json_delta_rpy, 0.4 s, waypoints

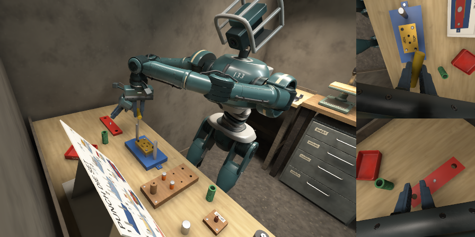R 513 -340 99, 56 -27 -79, -44 -90 0, 18. L 485 -140 200, 0 0 -100, 93 -37 0, 16. Base. Camera 832 463 594, -60 -62 -50, -76 64 11

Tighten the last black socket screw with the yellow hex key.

{"right": {"position": {"x": 0.0, "y": 0.1, "z": 0.0}}, "left": {"position": {"x": -0.4, "y": 0.2, "z": -1.9}, "rotation": {"roll": 0.0, "pitch": -0.1, "yaw": 0.9}, "grip": 0.00}}
